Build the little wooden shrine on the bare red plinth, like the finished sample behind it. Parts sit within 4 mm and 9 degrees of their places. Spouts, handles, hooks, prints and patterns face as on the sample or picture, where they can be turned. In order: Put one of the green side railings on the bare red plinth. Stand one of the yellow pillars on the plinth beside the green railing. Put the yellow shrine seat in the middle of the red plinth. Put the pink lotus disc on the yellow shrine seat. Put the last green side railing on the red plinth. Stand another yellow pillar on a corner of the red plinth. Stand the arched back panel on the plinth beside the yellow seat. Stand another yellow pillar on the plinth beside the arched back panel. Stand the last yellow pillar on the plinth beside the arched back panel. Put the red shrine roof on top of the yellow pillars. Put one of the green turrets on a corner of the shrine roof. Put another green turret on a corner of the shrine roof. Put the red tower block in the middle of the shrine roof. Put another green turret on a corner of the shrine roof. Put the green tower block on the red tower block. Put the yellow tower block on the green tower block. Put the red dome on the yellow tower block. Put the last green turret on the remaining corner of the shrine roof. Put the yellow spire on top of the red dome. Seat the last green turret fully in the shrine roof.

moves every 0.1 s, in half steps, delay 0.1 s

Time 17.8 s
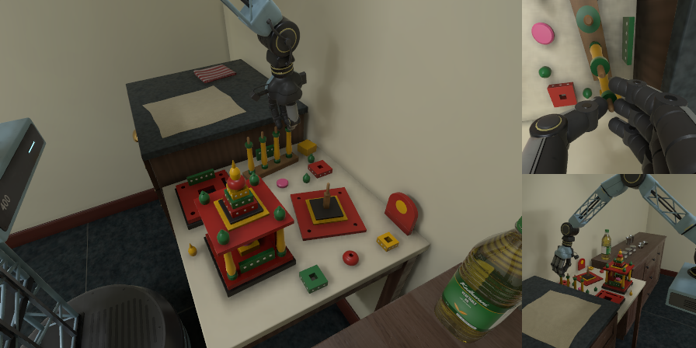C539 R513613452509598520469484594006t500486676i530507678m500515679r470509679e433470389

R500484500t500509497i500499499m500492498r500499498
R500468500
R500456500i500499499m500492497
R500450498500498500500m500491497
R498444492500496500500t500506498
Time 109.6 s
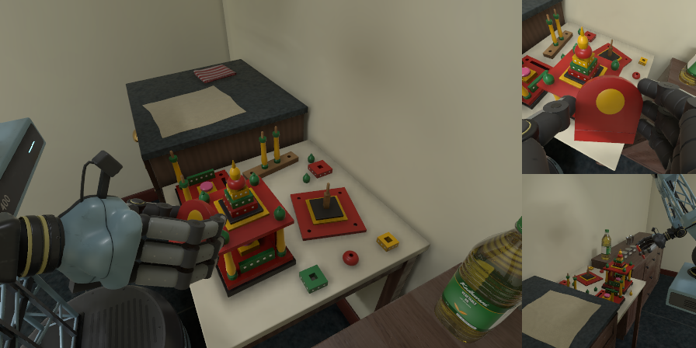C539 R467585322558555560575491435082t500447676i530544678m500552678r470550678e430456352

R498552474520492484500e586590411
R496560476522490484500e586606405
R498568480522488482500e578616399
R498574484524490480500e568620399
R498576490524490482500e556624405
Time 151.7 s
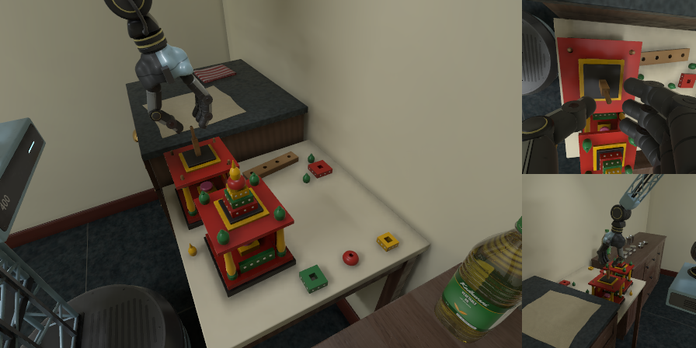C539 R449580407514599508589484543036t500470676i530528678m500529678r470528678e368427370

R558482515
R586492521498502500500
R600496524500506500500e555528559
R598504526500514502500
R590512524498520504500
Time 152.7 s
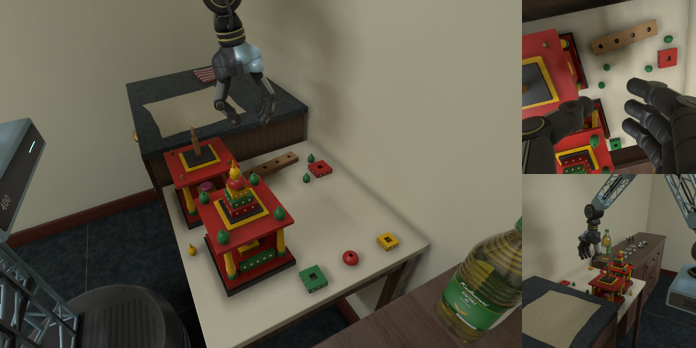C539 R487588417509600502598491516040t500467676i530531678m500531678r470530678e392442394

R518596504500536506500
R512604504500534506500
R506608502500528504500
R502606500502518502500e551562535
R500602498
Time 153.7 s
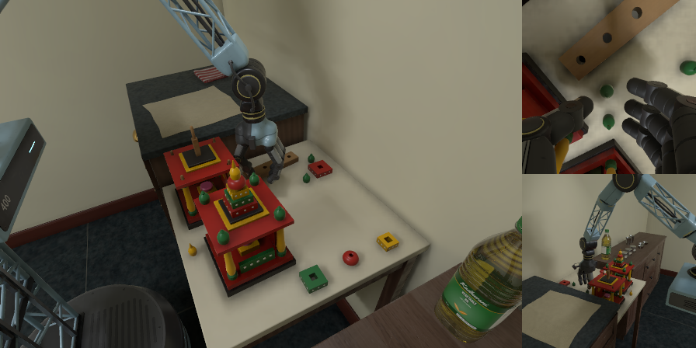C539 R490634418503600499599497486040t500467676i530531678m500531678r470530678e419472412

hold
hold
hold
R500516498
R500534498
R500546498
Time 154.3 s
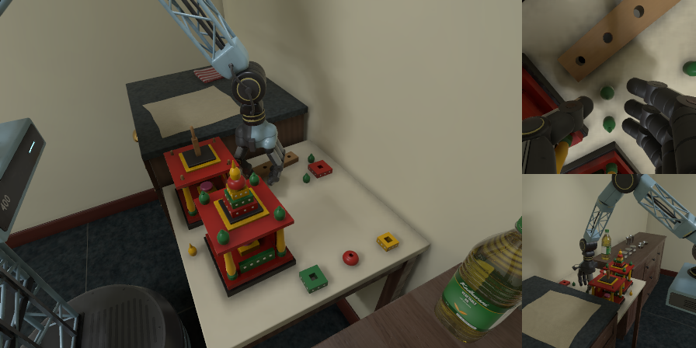C539 R490637418503600500599497485040t500467676i530531678m500531678r470530678e421474413

R500544498t500502500i500498500m500498500r500498500
R500534500t500505500i500495500m500495500r500495500
R500520502t500509500i500491500m500491500r500492500
R500508500t500511500i500489500m500490500r500490500
Rt500512500i500489500m500489500r500489500
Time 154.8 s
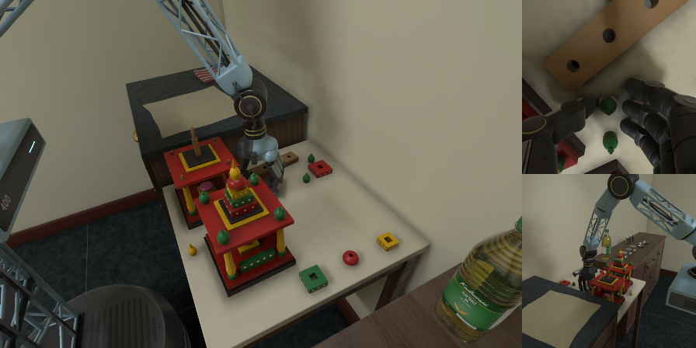C539 R490646418503600499599497486029t500473676i530524678m500524678r470525678e425479413

Rt500502500i500499500m500499500r500499500
Rt500503498i500500499m500498499r500500499
Rt500505497i500500499m500496498r500500499
hold
Rt500506498i500498499m500495498r500498499
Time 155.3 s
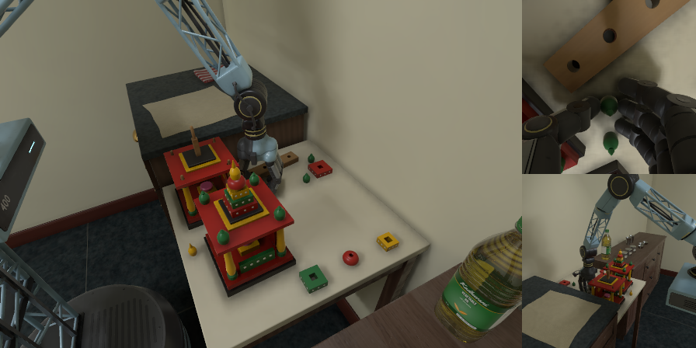C539 R490646418503600500599497486021t500478675i530519677m500521678r470519677e425479413

Rt500505499r500498500
Rm500494498
R500498500t500504499i500499500
R500480500
R500456500500502500500
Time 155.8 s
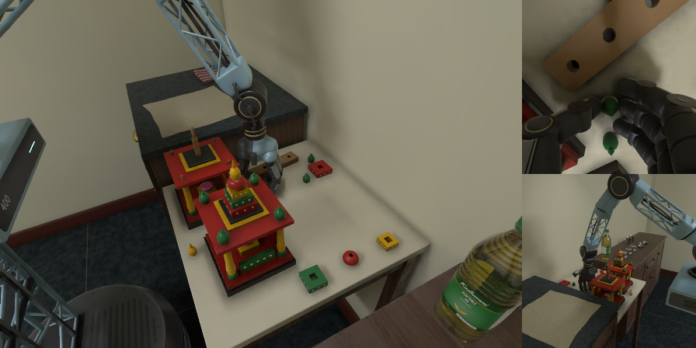C539 R490646418503600500599497485020t500479675i530517677m500522678r470517677e424478413

R500428500500504498500
R498408500500506500500
R496394500500506500500
R496390500500508500500e438442495
R490392502498510502500
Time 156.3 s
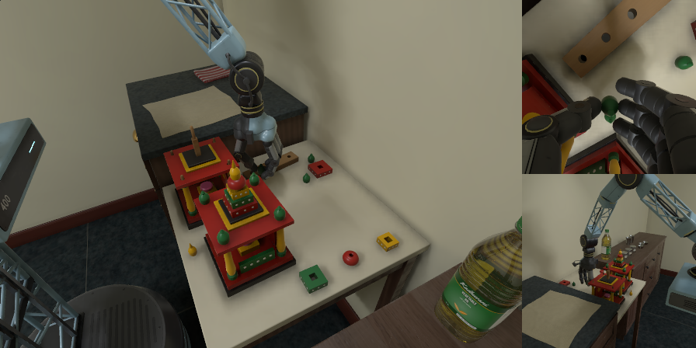C539 R490623418504600500598496481020t500479675i530517677m500522678r470517677e411463410

R482396508498510502500
R468412511500510502500
R452432515500508500500
R430456523498508500500
R411474530498508502500
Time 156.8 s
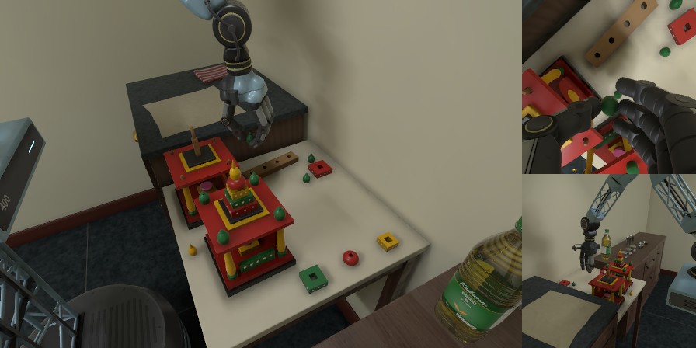C539 R483601420504600500596496473020t500479675i530517677m500522678r470517677e397452407

R405488532500508502500
R411496530500506502500
R428498525500504500500
R446500517
R472506510500502502500
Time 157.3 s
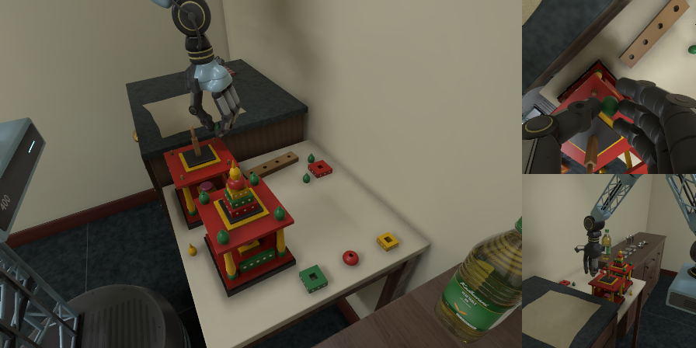C539 R461597427504600499594496467020t500479675i530517677m500522678r470517677e381444407

R490512504
hold
R500502500
hold
hold
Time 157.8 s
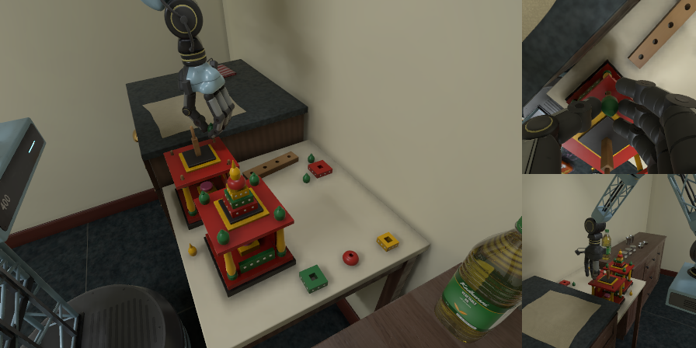C539 R457599429503600499594497466020t500479675i530517677m500522678r470517677e379444407

R500510500
R500518500498500500500
R500520500
R500518502
R500514500500500498500
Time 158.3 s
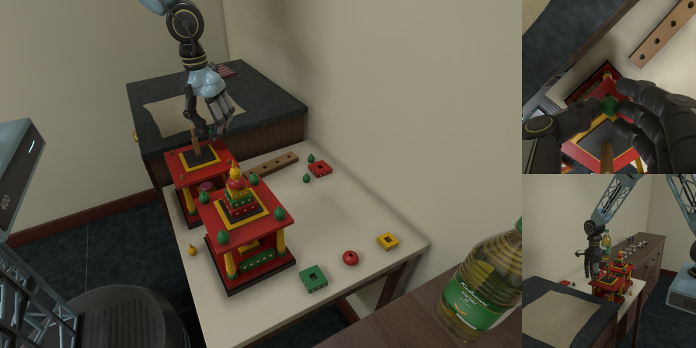C539 R457602429503600498594497467020t500479675i530517677m500522678r470517677e381446410

R500512500
R500510500
R500510498
Rm500492498
R500504500
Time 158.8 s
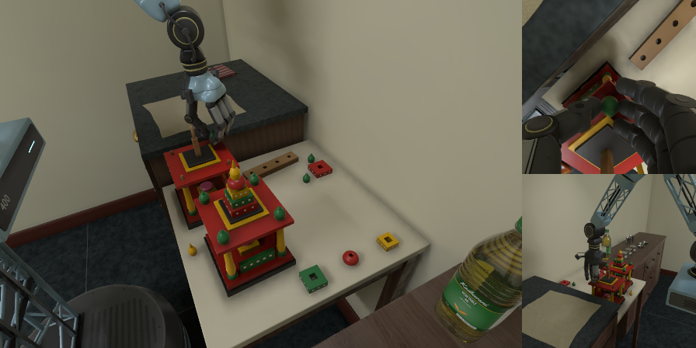C539 R457605429504600498594496467020t500479675i530517677m500522678r470517677e382447411

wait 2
R500500500t500503499m500494498
R500498500t500501500m500498500
Rt500499500m500501500
Ri500501500r500501500
Rt500499500i500502500m500501500r500502500
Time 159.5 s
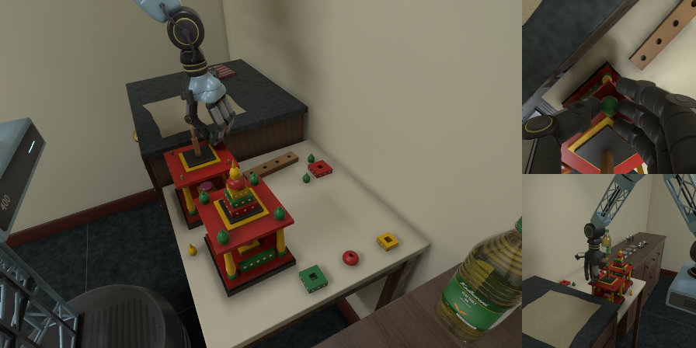C539 R457605429504600498594496467023t500477675i530517677m500523678r470517677e382447411

R500496500t500499500
R500478498500500502500t500497500i500504500m500503500r500504500e486494496
R498460496t500496500i500504500m500504500r500504500
R490460490502500502500i500505500m500503499r500506500
R480472484502500504500t500497500i500504501m500501500
R470488489i500504501r500503501
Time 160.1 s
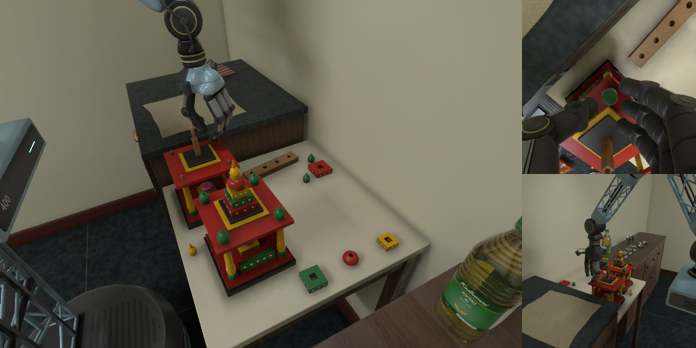C539 R455598427502600499594497467030t500474675i530523677m500526678r470523677e378443406

R464504499500500504500r500502501
R474518504
R492528502
R500528498
R498522498
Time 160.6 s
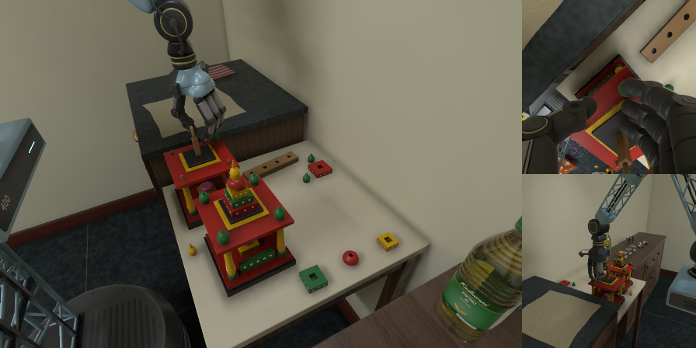C539 R450601427500600499594499467031t500472675i530525677m500526678r470526678e378443407

R498516498i500502501
Ri500504502m500501500
hold
Ri500507504
Ri500508504
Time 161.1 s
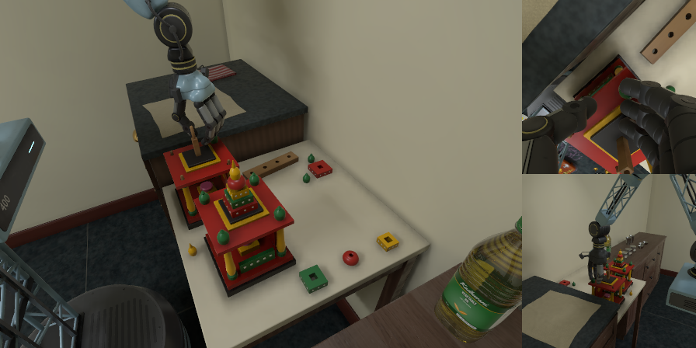C539 R450602427501600500594499467030t500472675i530521676m500525677r470526678e378444407

Ri500509504m500502501
R500506498i500510504
R500488498i500511505
R502470500i500511505m500502501
R512462502500506502500i500508503m500501501
R524470506500512502500i500498499m500499500
R544496513500520500500i500494497
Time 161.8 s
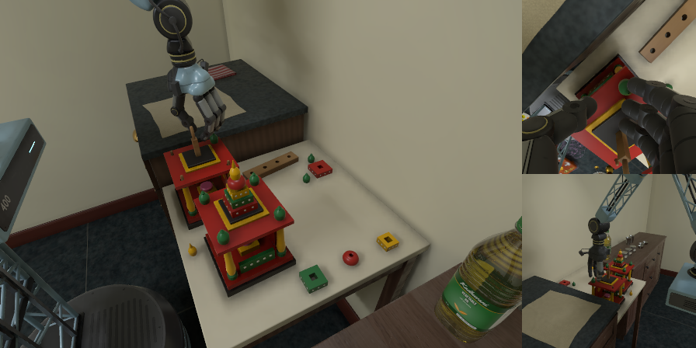C539 R451596427501600500593499464032t500472675i530532681m500527679r470526678e376442404

R562518519498528500500t500498500i500496497m500500499r500502500
R570528521498536500500t500495501i500501499m500504500r500505500
R570530519500538498500e537550557
R566530517500538498500i500503500m500503500
R564530517500538498500t500498500
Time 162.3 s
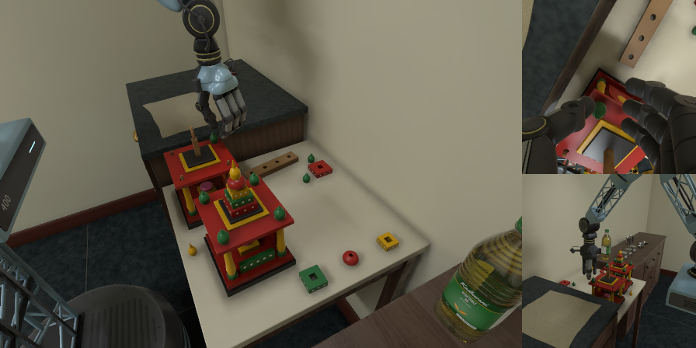C539 R467602432500600498579499439038t500469676i530530679m500529678r470530678e386454418

R564530515500540498500
R564530509500540498500
R568532505500538498500
R576536501500538498500
R586540495500534498500
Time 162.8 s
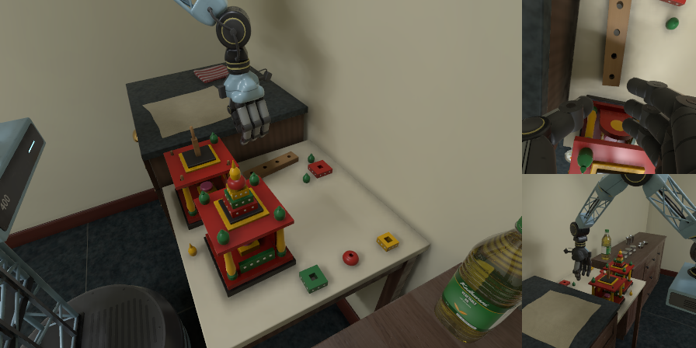C539 R485610435500600497552498415040t500467676i530531678m500530678r470531678e397469428

R592544488500528498500
R598548480500516498500e572574509
R599548472
R597548468
R593548466
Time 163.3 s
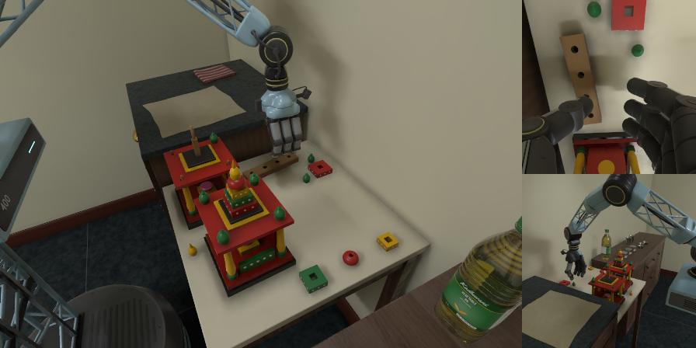C539 R510622430500600496536497407040t500467676i530531678m500530678r470531678e417489429

R577548469
R556544477
R532534487
R512526496
R502512500
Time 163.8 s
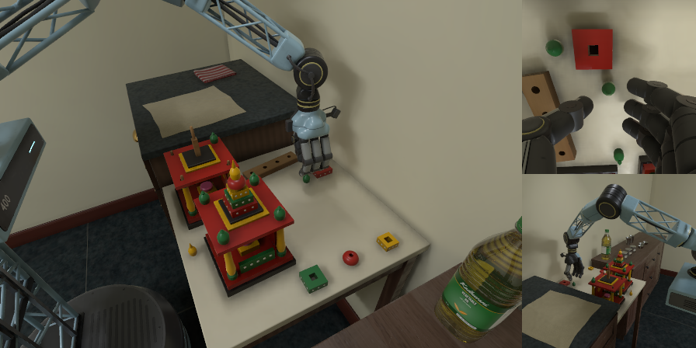C539 R526634424500600497537497407040t500467676i530531678m500530678r470531678e429500425

hold
hold
hold
R498518500
R496536500
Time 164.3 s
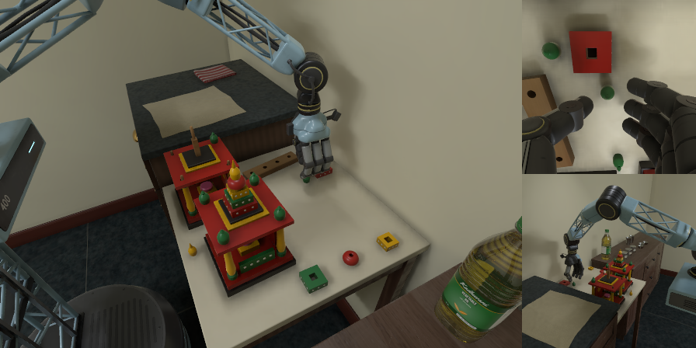C539 R526635424501600497537497407040t500467676i530531678m500530678r470531678e429501425

R498548500
R500544500t500502500i500498500m500498500r500498500
R498534500t500506500i500494500m500495500r500494500
R500522500t500509500i500491500m500491500r500491500
Rt500511500i500489500m500489500r500489500
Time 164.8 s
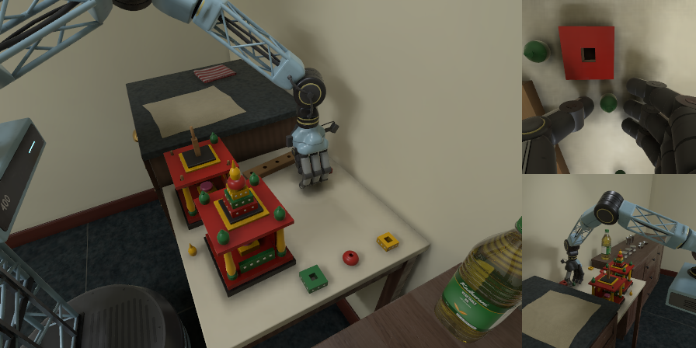C539 R525646424500600497537497407034t500470676i530527678m500527678r470527678e432507426

Rt500512500i500489500m500488500r500489500
Rt500503499i500498499m500499499r500498499
Rt500504498i500499499m500498499r500499499
Rt500506497i500500499m500497498r500500499
hold
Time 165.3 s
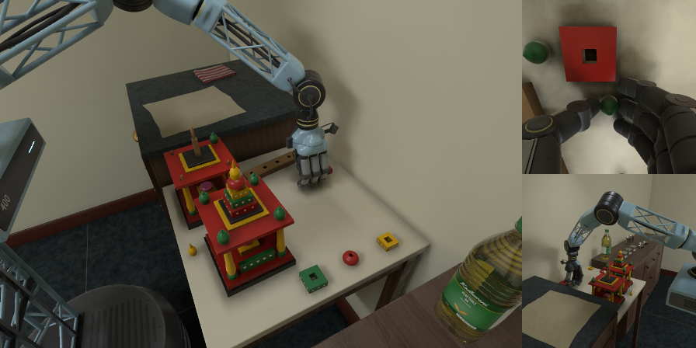C539 R525646425500600497537497407022t500477676i530519678m500521678r470518678e432507426

Rt500506498i500498499m500494498r500498499
R500502498
hold
R500498498
R500482498t500504499e490492506
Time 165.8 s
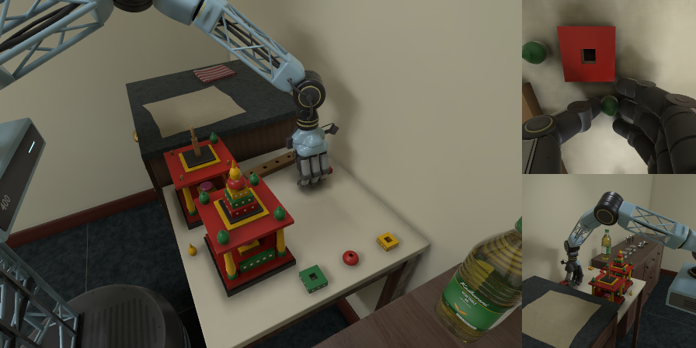C539 R525646424500600497537497407020t500479675i530517677m500522678r470517677e432507426

R496462498
R478444492
R458438481
R438432473500498500500
R429432469
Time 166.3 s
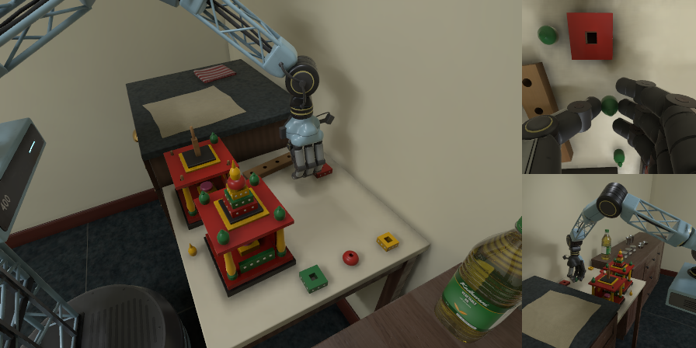C539 R519634422501600497537497407020t500478675i530517677m500521678r470517677e427497426

R423432467498498500500
R421434465498496502500
R419434467e436422485
R421436465500496502500e434426483
R421436465e434426477
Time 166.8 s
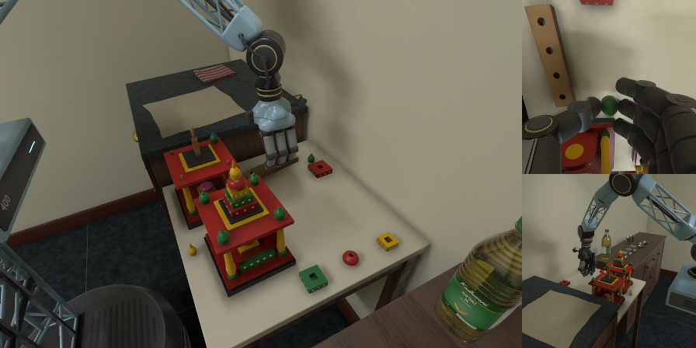C539 R496615412502600497540497408020t500478675i530517677m500521678r470517677e407470421

R421436465498498502500
R421438465498498502500
R423442467498496502500
R430450471
R442462475
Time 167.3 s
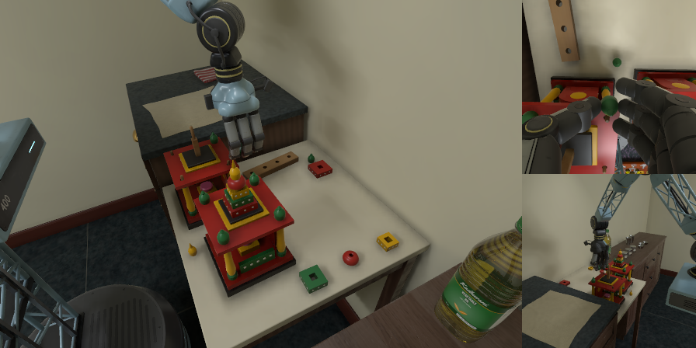C539 R476599403502600497542497409020t500478675i530517677m500521678r470517677e390451411

R458484483
R474502488
R488514494
R498516498
R500512500
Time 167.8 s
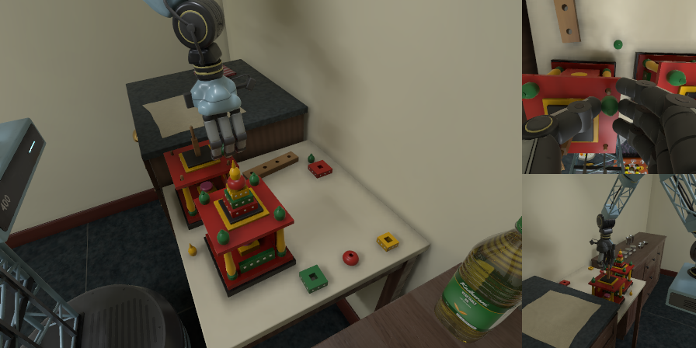C539 R470599400501600497542496410020t500478675i530517677m500521678r470517677e386448409

hold
R500500500
hold
R502502500
R502510502502498502500
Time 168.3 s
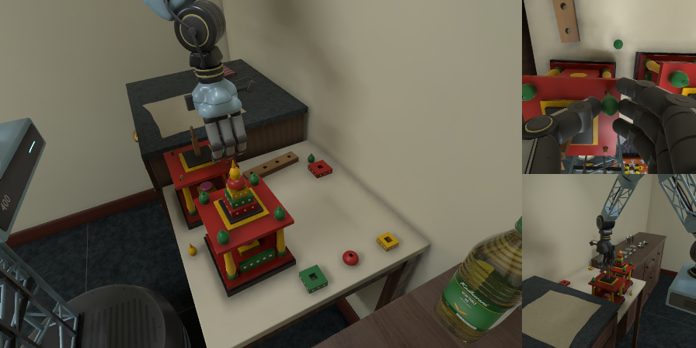C539 R470600400501600496542496410020t500478675i530517677m500521678r470517677e387449409

R504518502506498502500
R504520502
R500518500
R498516500m500493497
R500514500
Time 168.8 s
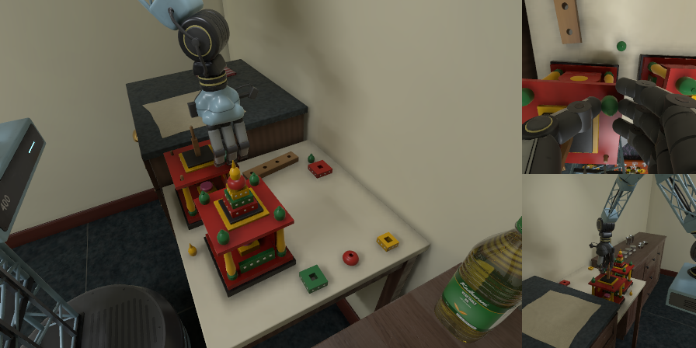C539 R470604401500600499543499410020t500478675i530517677m500521678r470517677e391450409

hold
hold
hold
R500500498t500502499m500496499
Rt500501500m500500501
R500498500t500499500i500501500m500501500r500501500
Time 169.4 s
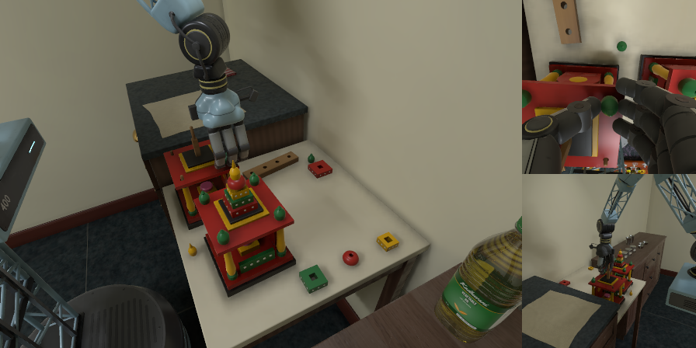C539 R470605400500600499543499410020t500478675i530517677m500521678r470517677e392451409

hold
R500500500t500499500i500502500m500501499r500502500
R500496500t500498500i500502500r500502500
R500478500t500496500i500504500m500504500r500504500
R502462502m500503500
R506460508i500505500r500505500e480490500
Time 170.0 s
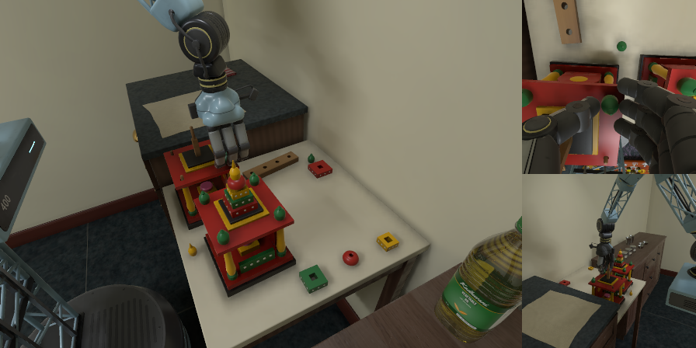C539 R470602401500600499543499410027t500475675i530520677m500525678r470520677e389449408

R512470520t500498500i500504501m500500501r500504501
R505488532500500502500i500504501r500504501
R495504536
R494520524502500500500
R496528510t500499500m500500499
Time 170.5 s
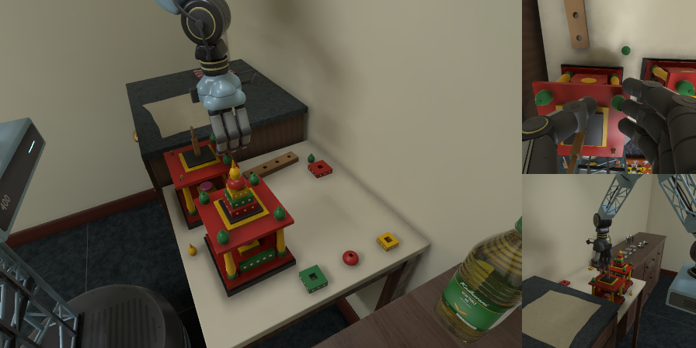C539 R471598407500600499543499410031t500473675i530525678m500526679r470525678e387449411

R500528500
R500522500r500501501
R500514500r500502501
R500508498m500502501
Rm500503501r500506502
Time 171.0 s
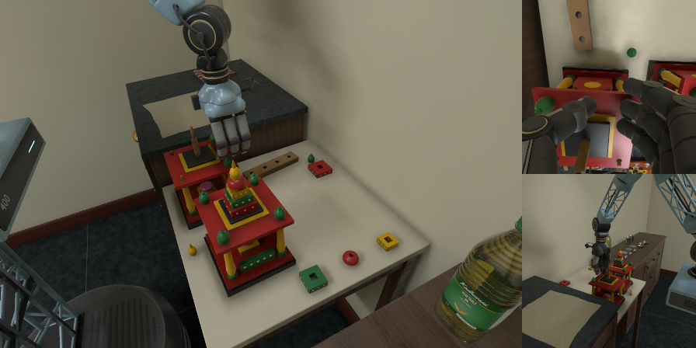C539 R471603408500600499543500410029t500472676i530525678m500524677r470522676e389451412

hold
R500502498m500504502r500508503
R500486498i500501500m500504502r500508503
R502468498m500504502r500509503
R508462500m500502500
R518474506m500499499r500499499
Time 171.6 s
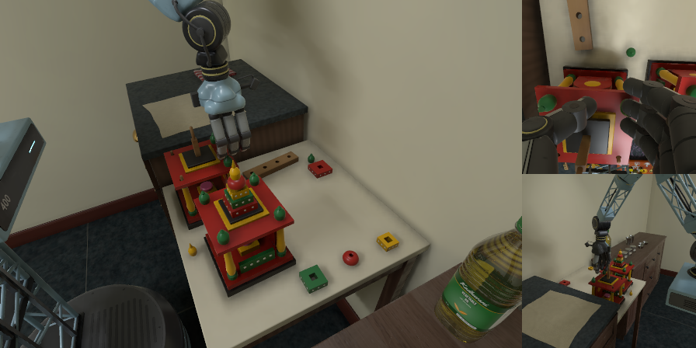C539 R471598408500600500543500410033t500472676i530526678m500528679r470530679e387449410

R544500519500498498500r500496498
R566524527t500497500i500502500m500501499r500498498
R581542533500498498500t500494501i500506501m500505500r500503500e559558539
R587548538500496496500t500491500i500509500m500508500r500508500e563566539
R589552538502496494500t500489500i500511500m500510500r500510500e565568531
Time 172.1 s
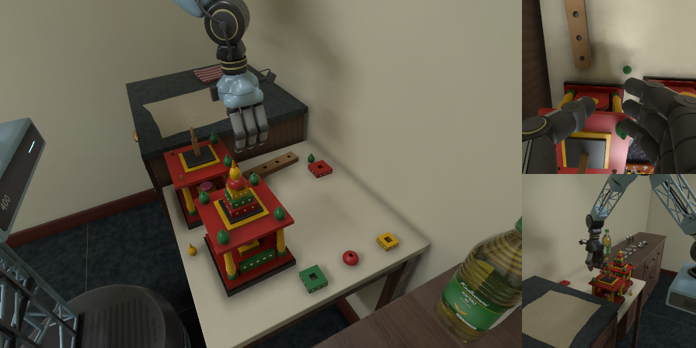C539 R484601413501600500544499410036t500470676i530528678m500529678r470529678e395456415

R589552538502496494500t500488500i500511500m500511500r500511500
R589554538502496494500t500490500i500509500m500510500r500510500
R589552538502496494500i500506500
R589554536502496494500
R589554536502496494500m500501500
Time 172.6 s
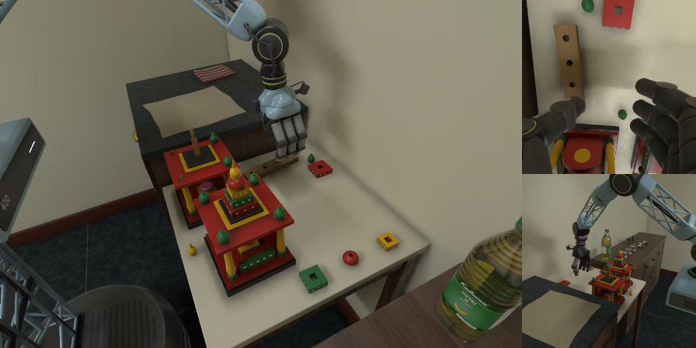C539 R510616424504600500548498412065t500455676i530543678m500543678r470543678e416480423

R585556537504496494500
R583554535504498494500e552580509
R570552529502498494500e544574509
R552546523e534560503
R530534513
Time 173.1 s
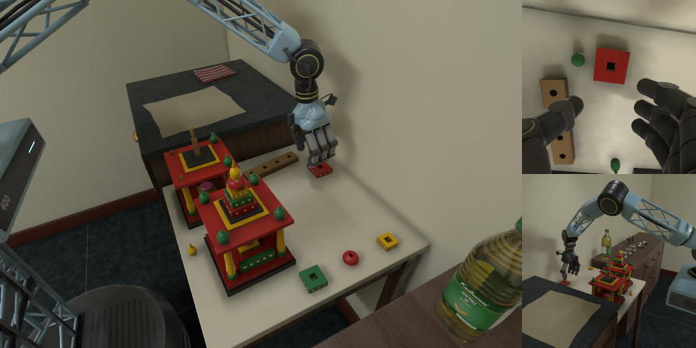C539 R530631433507600501550497414067t500454676i530544678m500544678r470544678e429500425

R512524504
R500512502
R500504500
hold
hold
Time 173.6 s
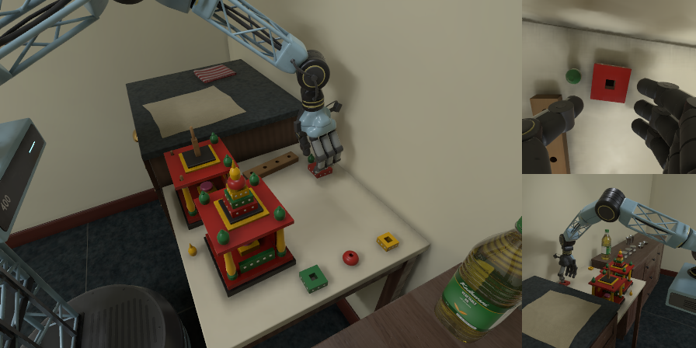C539 R533636434508600502550497414067t500454676i530544678m500544678r470544678e431503425

R498514500
R498530498
R498542498
R500542500t500502500i500498500m500498500r500498500
R500532500t500505500i500495500m500495500r500495500
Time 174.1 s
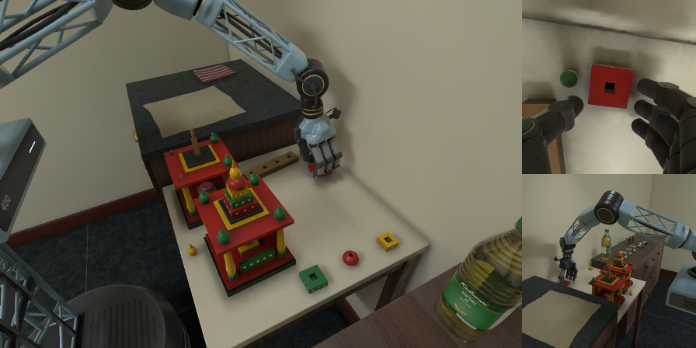C539 R533642434508600502550497414067t500454676i530544678m500544678r470544678e432506425

R500518500t500509500i500492500m500492500r500492500
R500508500t500511500i500489500m500489500r500490500
Rt500501500i500500499m500501500r500501500
Rt500502499i500500499m500501500r500502500
Rt500505498i500498499m500499499r500501499
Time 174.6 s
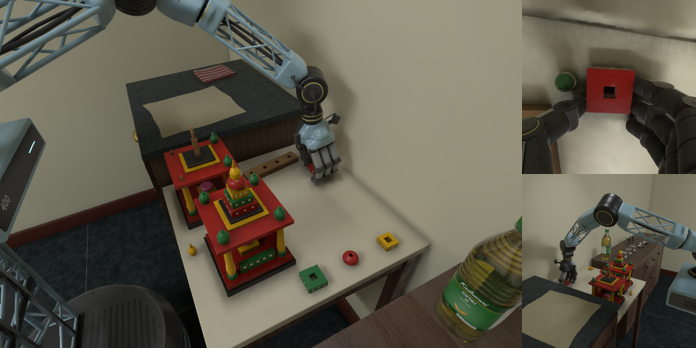C539 R533646434508600502550498414057t500459676i530539678m500539678r470538678e433509425

Rt500506499m500496499r500498500
R500496498t500507499i500494500m500494499r500496500
R500478498
R496456498t500507499m500494499
R484440496i500494499m500493499
